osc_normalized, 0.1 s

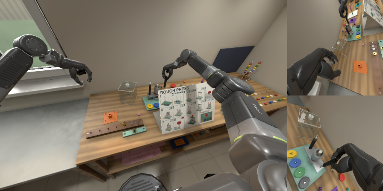R 659 -364 226, 3 1 -100, 87 50 3, 7, tips 14 36 124, 24 58 125, 6 58 125, -10 43 56, -22 42 51. L 588 175 333, 0 0 -100, -58 82 0, 27, tips 15 -26 125, 24 -68 125, 6 -68 125, -10 -40 66, -21 -39 59. Base. Head -15 42. Camera 78 -23 633, 71 -19 -68, -26 -97 0

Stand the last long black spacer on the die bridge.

[0.001, -0.001, -0.084, 0.000, 0.000, 0.000, 1.00, 0.000, 0.000, 0.000, 0.000, 0.000, 0.000, 0.000, 0.000, 0.000, 0.000, 0.000, 0.000, 0.000, 0.000, 0.000, 0.000, 0.000, 0.000, 0.000, 0.000, 0.000, 0.44, 0.000, 0.000, 0.000, 0.000, 0.000, 0.000, 0.000, 0.000, 0.000, 0.000, 0.000, 0.000, 0.000, 0.000, 0.000, 0.000, 0.000, 0.000, 0.000, 0.000]
